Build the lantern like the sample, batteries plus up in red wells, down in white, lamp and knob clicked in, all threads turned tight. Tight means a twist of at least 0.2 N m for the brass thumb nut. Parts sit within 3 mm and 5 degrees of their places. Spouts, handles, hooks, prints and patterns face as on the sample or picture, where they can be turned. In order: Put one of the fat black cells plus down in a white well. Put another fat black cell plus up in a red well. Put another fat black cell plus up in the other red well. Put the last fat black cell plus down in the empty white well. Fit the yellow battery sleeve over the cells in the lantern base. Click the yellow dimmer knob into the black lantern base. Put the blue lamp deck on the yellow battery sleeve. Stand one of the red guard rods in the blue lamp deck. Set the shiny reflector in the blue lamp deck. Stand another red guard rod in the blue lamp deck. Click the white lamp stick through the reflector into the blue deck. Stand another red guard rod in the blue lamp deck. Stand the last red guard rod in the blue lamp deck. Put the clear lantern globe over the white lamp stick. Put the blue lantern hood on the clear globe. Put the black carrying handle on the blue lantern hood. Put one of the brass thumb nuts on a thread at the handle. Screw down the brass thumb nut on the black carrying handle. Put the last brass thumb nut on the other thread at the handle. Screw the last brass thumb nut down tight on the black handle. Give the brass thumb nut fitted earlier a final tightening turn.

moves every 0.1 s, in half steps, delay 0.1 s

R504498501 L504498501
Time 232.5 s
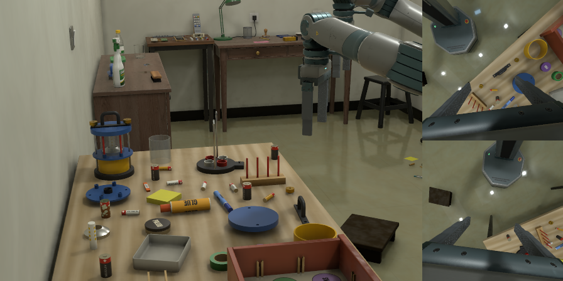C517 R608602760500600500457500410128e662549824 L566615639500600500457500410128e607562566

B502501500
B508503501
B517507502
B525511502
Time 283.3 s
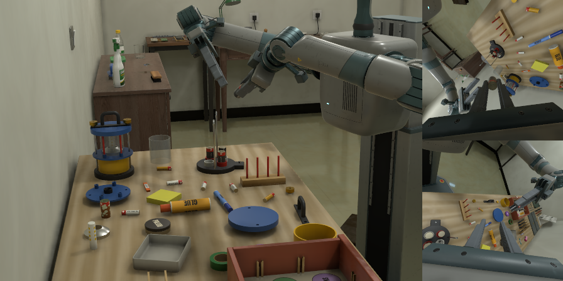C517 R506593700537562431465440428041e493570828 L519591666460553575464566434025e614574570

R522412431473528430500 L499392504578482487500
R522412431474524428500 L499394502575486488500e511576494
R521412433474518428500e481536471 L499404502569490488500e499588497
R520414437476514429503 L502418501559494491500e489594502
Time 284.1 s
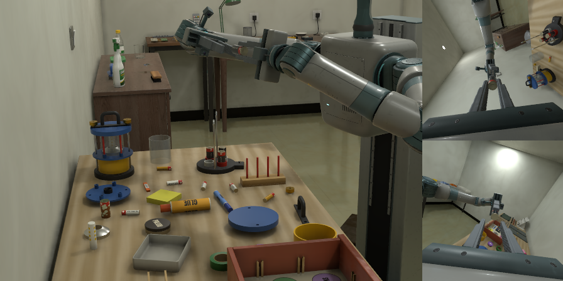C517 R511567679547508412416472453044e488580822 L518565666453502588480597488025e618596568

R506480490
R505490498497500492500
R502496501499500497500
hold
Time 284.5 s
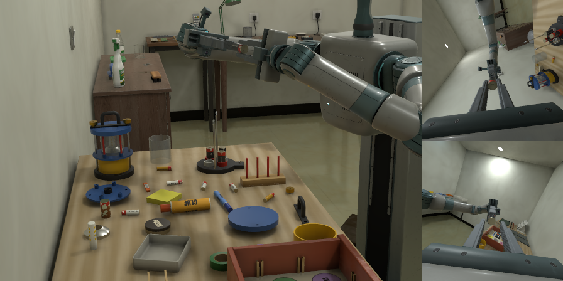C517 R512564677547500412414478454044e487583819 L518564666453500588480597490025e618598568

L502498501
R504498501
R504498501
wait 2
R509498493
R516498485
R522498476
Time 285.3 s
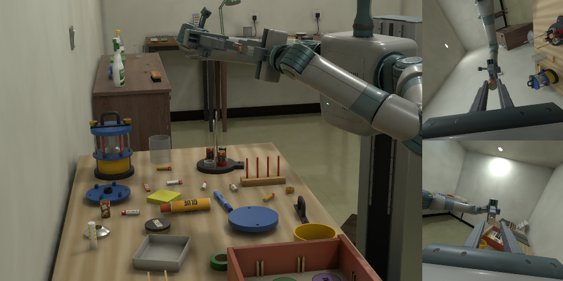C517 R512564677547500412414478454044e487583819 L518564666453500588480597490025e618598568

R523498473
R521498472
R517498477
R513498483
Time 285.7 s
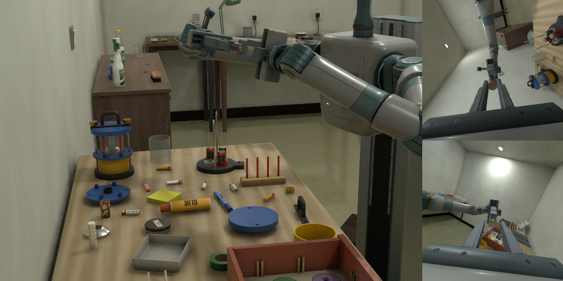C517 R515564673547500412414478454044e485582815 L518564666453500588480597490025e618598568

R507498492
hold
R502498501500500500460
R501498503500500500460
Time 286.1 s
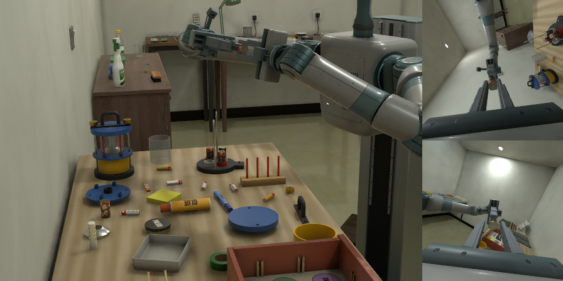C517 R516564670547500412414478454044e484582813 L518564666453500588480597490025e618598568

R501498503500500500461
hold
hold
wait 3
L502498501500500500517
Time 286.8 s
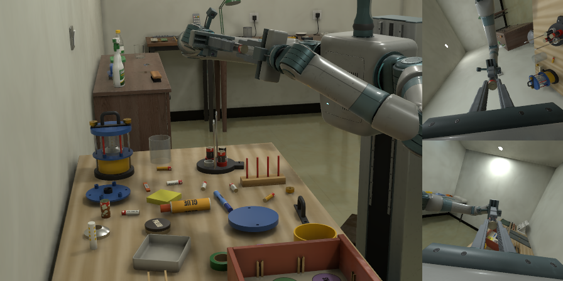C517 R516564670547500412414478454025e484581813 L518564666453500588480597490025e618598568

hold
hold
R502498501
L505498498
L511498487
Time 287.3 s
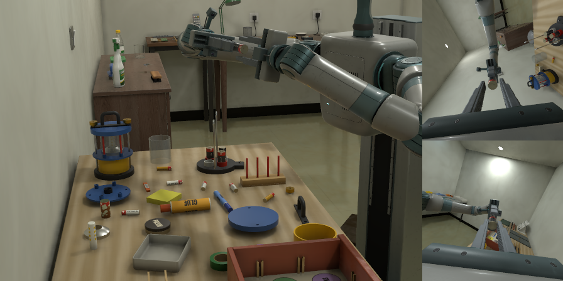C517 R516564671547500412414478454025e484581813 L518564666453500588480598490042e618598568

L518498475e515522499
L522498465e517534500
L524500460e519544501
L525500458e519538501
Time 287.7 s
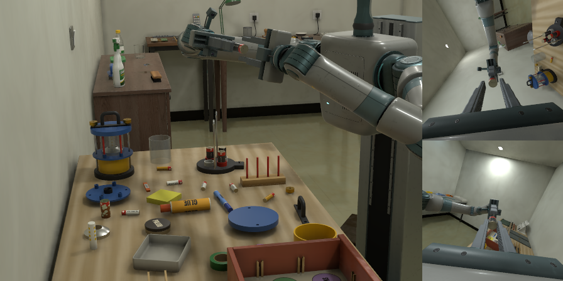C517 R516564670547500412414478454025e484581813 L521564662453500588480598490042e620600568

R500502504501500503500 L523502462497500501503e517526500
R498506510507500505500 L518506469492500503500e518510498
R494518521517500511500 L518514470480500507504
R488534538530500516500 L521528463468502511500
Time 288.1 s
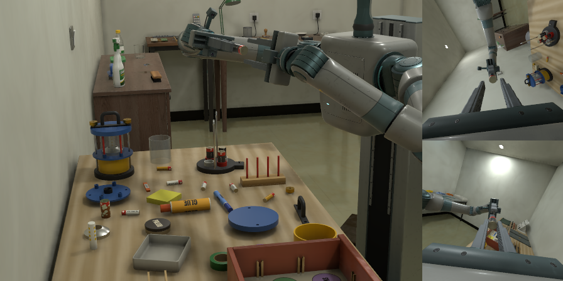C517 R516565671547503412414478454025e485581814 L524565656453501588480597488049e624605568

R481550555543500523500 L526542448453504516507
R475566570555500530500 L531556430441508520500
R469576582564500535500e540392530 L535564419431512523507
R464582589569500537500e540392519 L538570412427516523500
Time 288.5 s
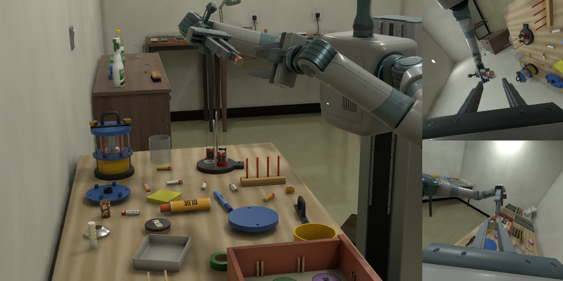C517 R513573679545529416417479448025e489569819 L528572647454520587470588464063e628602567

R460582594571502538500 L541572411425520523507
R457582597572502540500 L542572407425524523500
R456580599572502540500 L542572407426528519507
R455578601572500540500 L543570405427532517500e501472498
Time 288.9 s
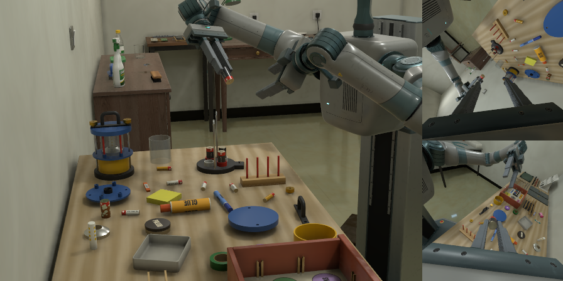C517 R507587694535567434421484441025e495553823 L534584632459548578453562437077e631598566

R456576603572500540500e522422459 L541570404430536516507
R456572603573500539500e520422452 L543568405430540514500
R460574600571500538500 L543568403432544510508
R462580595567500536500 L545566404433546507500
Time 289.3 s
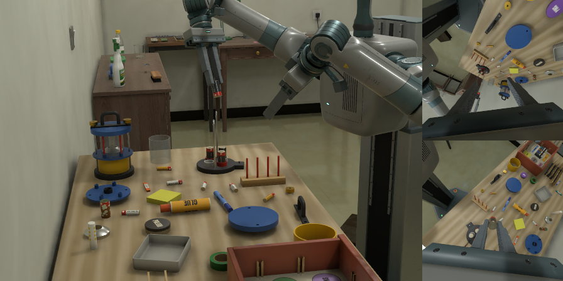C517 R499599710518592466423492437025e499541818 L540595616467571562435530430092e633594566

R467596580557500530500 L543566403435548503507
R475612561543500523500e487492450 L543566403435550501500
R484632541527498514500e474518456 L543564403437554497507e503476499
R493646523e467540464 L544564401438556494500e515458499
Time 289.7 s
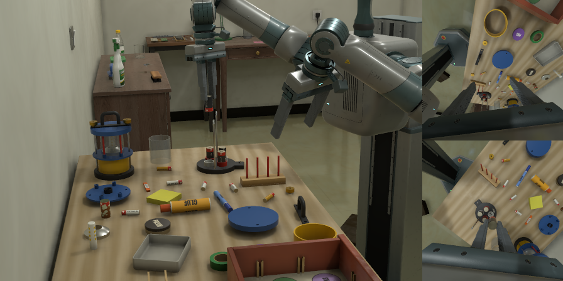C517 R494615722502600496423499436025e499535810 L547606600478589540417505444106e632592566

R500650511505498504500e459554467 L543568403442556491506e522456500
R504648506e452578475 L545580406447556486500e523466500
R504632501e451588481 L539600414454550487504e522490500
R504612501 L533622429463542486500e520514499
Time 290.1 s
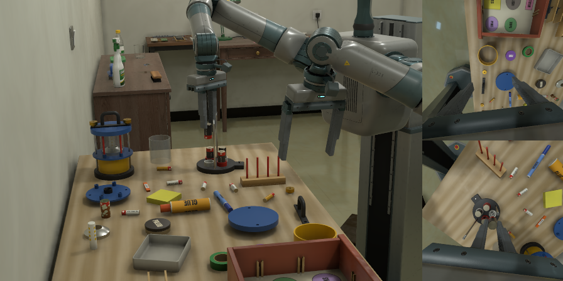C517 R493639724500600501424500435025e493542805 L553618584492599515404496473116e635586565

R502582501 L524636449472530489500
R502554501 L516642470483520494500
R501528503 L511632483491510496500
L505614493
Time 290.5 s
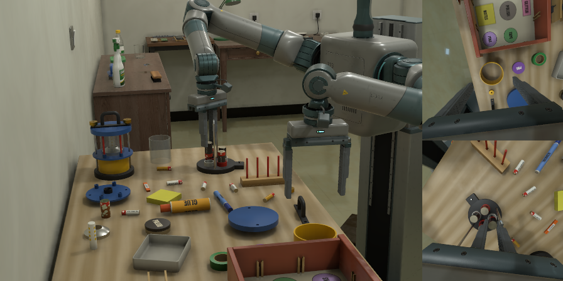C517 R493653724500600500424500435025e488553803 L557640576499600501401499490116e639590565

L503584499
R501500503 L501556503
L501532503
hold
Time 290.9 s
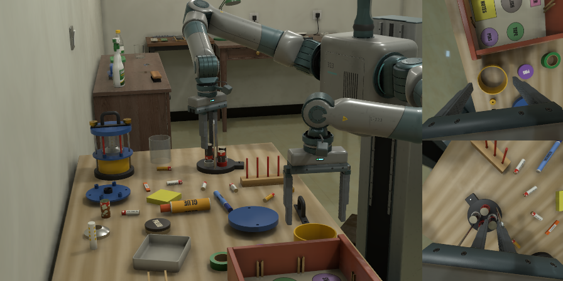C517 R494654724500600500424500435025e488554803 L557654575500600500400500491116e641596565

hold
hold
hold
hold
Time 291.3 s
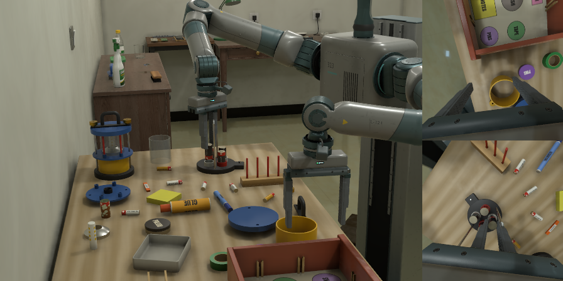C517 R494654724500600500424500435025e488554803 L557655575500600500400500491116e641597565

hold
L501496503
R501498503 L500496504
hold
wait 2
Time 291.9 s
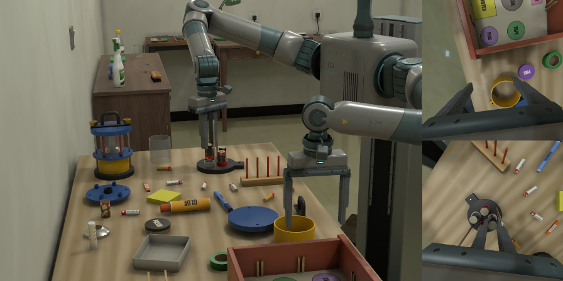C517 R494654724500600500424500435025e488554803 L557655575499600500400499491116e641597565

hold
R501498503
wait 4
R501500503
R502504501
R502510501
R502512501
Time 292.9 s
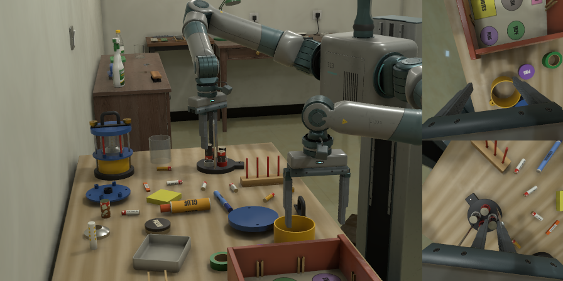C517 R494654724500600500424500435025e488554803 L557655575499600500400499491116e641597565

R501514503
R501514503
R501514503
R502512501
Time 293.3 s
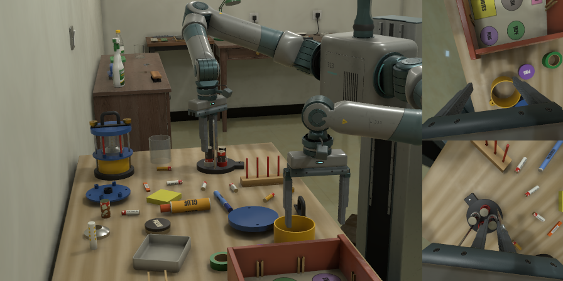C517 R494657724500600500424500435025e487556803 L557655575500600500400500491116e641597565

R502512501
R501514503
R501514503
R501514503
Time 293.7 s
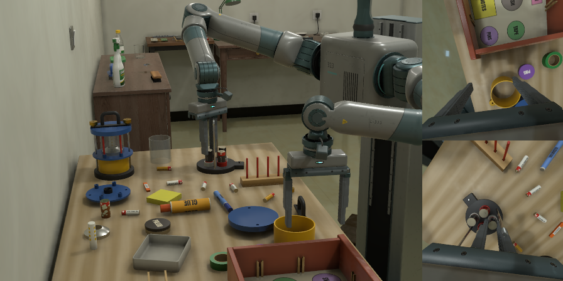C517 R494659724500600500424500435025e486557802 L557655575500600500400499491116e641597565

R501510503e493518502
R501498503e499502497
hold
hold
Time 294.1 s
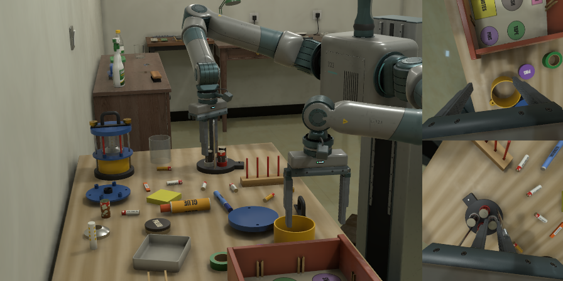C517 R494660724500600500424500435025e486558802 L557655575499600500400499491116e641596565

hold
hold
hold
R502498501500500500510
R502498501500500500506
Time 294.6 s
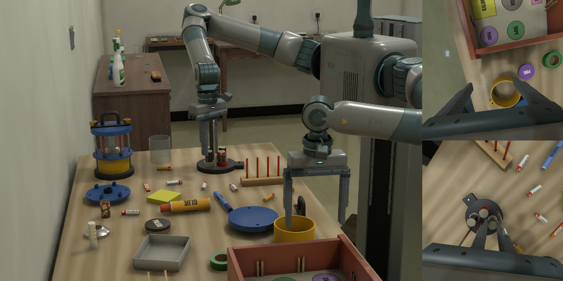C517 R494660724500600500424500435025e486558802 L557655575499600500400499491116e641597565

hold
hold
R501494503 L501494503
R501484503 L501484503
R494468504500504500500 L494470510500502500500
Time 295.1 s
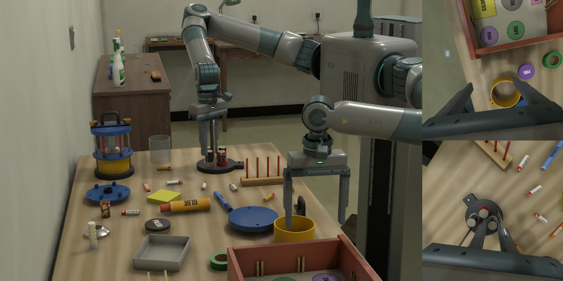C517 R494660724500600500424500435031e486557802 L557655575500600500400500491116e641596565

R480450512500512500500 L481454527500510500500
R459440523500524500500 L466454545500516500500
R427442539500542500500 L452470563500524500500
R399454551500558500500 L449496566500524500500
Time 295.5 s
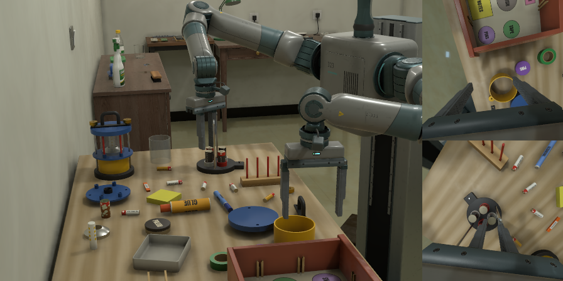C517 R491653726500600500421500439031e488555805 L554650578499600500400499495116e638595565

R378472562500570500500e511530562 L457524556500520500500
R367488569500578500503e507536554 L471538538500514500500
R361496571500582500500e505532543 L486538520
R359498572499582502500 L494526510
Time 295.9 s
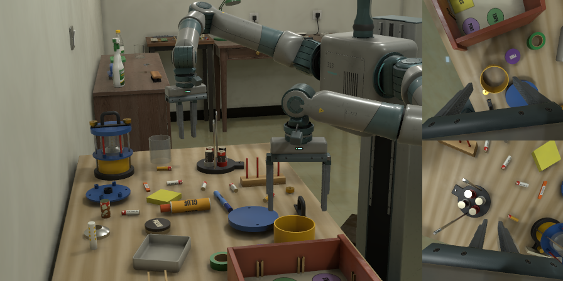C517 R473648734501600500404501470034e490558815 L547652587500600500400500506116e629597566

R359498572501582503500e497532518 L501514503
R359498572501582503500e491538507 L504506501
R357500572501584503500
R357502572501584503500
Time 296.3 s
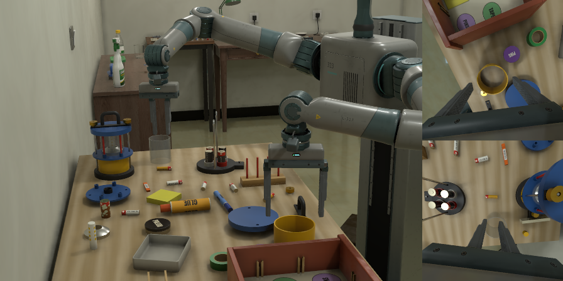C517 R451647746501600500401501516034e491562820 L546655588500600500400500508116e628598566

R357508572501582503500
R367518567501576503500
R387540555501566503500
R413560542501550503500
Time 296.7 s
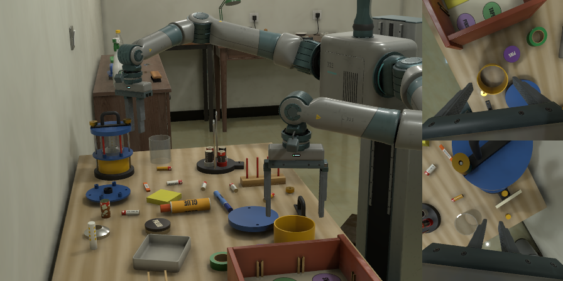C517 R428649758501600499419501558034e488567817 L547655588500600500400500508116e629598566

R445576526501532503500
R471574515501518503500
R489558506
R497536501 L502498501
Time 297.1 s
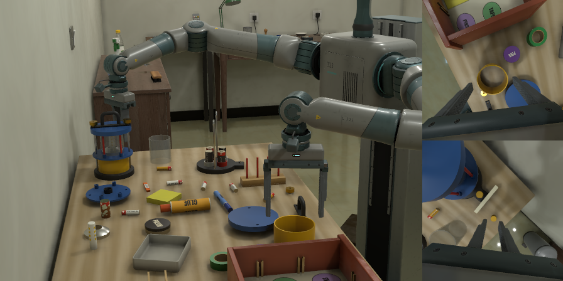C517 R416659763501600500434501575034e485574811 L546655588500600500400500508116e629598566

R500516500
hold
hold
hold
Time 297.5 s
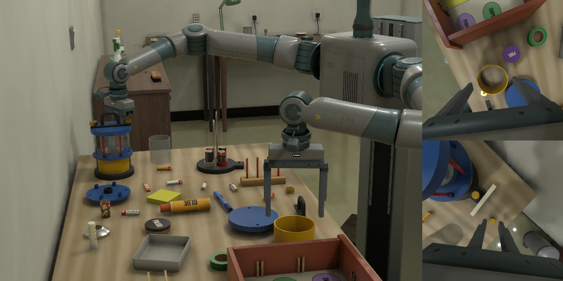C517 R416664764500600500435500576034e484576811 L546655588500600500400500508116e629598566

hold
hold
R503498499
L503500499
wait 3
L502516501
L503534499
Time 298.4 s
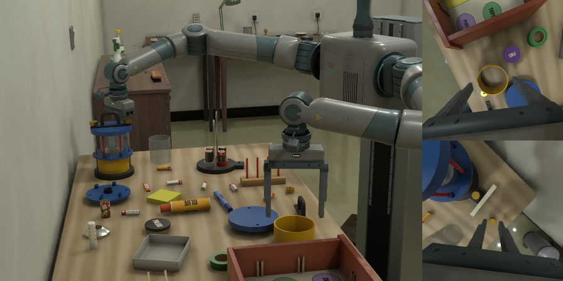C517 R416664763500600500435500576034e484576811 L547655588500600500400500508116e629598566

L503548499
L503548499
L502534501
hold
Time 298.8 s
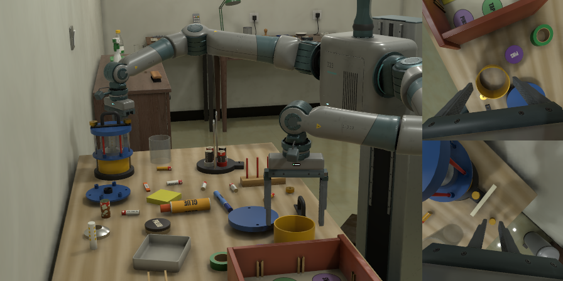C517 R416664763500600500435500576034e484576811 L547662588500600500400500508116e629601566

hold
L502500501500500500479
hold
hold
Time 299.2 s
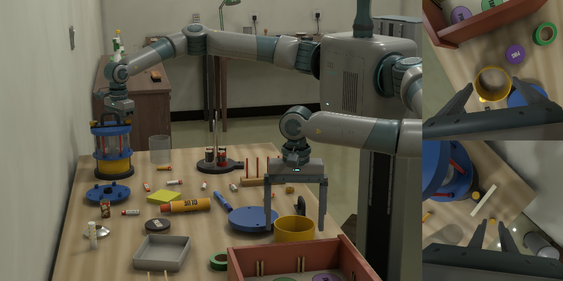C517 R416664763500600500435500576034e484576811 L547664588500600500400500508111e629602566

hold
hold
L502498501500500500494
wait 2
L502486501
L502470501
L502440501
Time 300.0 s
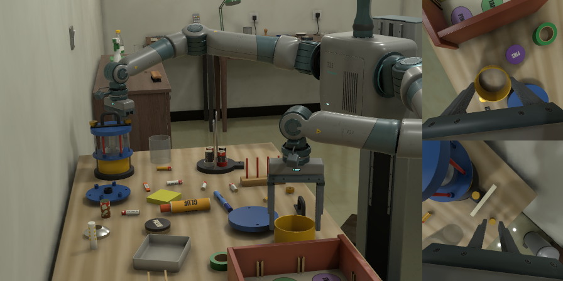C517 R416664763500600500435500576034e484576811 L547663588500600500400500508100e629602566

L502410501e485460499
Re499496491 L501378503
L500354504
L499342513
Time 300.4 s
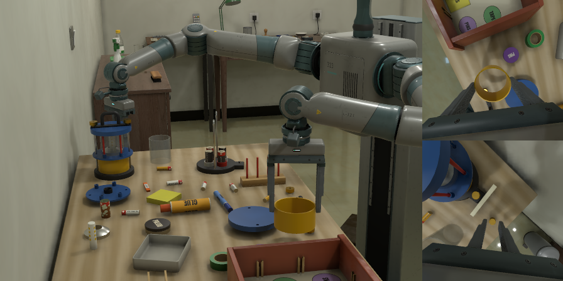C517 R416664763500600500435500576034e484576811 L547649588500600500400500508100e629597566

L495340524e457430507
L487352551e451414511
L476370579e443390519
L465400609e436382527
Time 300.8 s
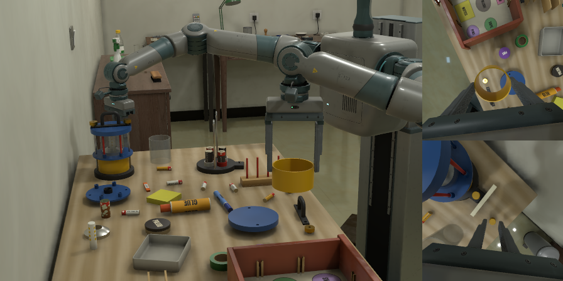C517 R416664763500600500435500576034e484575810 L545624592499600500400499508100e623585567

L459430630e421402534
L452458647e403430540
L450478654
L448490658
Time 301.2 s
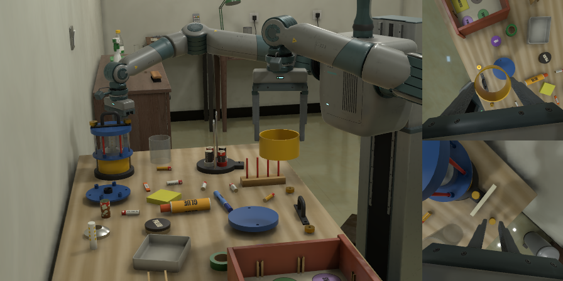C517 R416664763500600500435500576034e484575810 L538613613500600499400500508100e612569572

L447494660
L447496660e377472569
L447496660
L449496660
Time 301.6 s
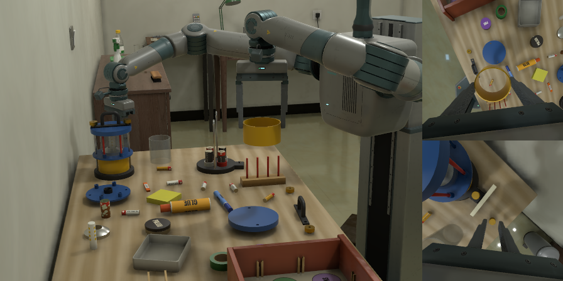C517 R416664763500600500435500576034e484575810 L529612639500600499400500508100e593563581

L447494660
L447494660e385474604
L447494660e391474612
L448496658e397478619
